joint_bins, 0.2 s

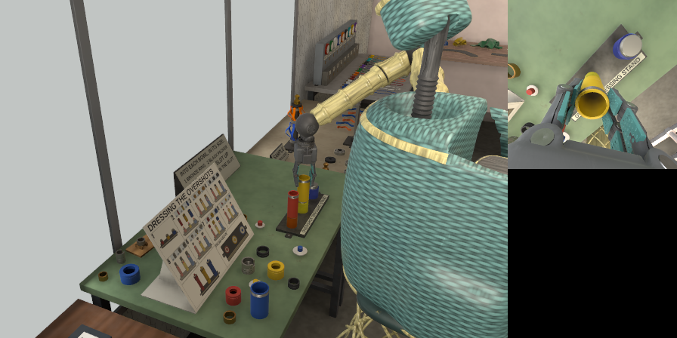R joints 126 66 30 125 -94 -60 104, 554 -380 155, 0 0 -100, -78 -63 0, 45. Torso joints 823. Base. Camera -237 1031 1064, 52 -71 -47, -81 -59 0

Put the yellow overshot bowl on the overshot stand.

126 129 131 128 128 127 204 82 128 128 128 128
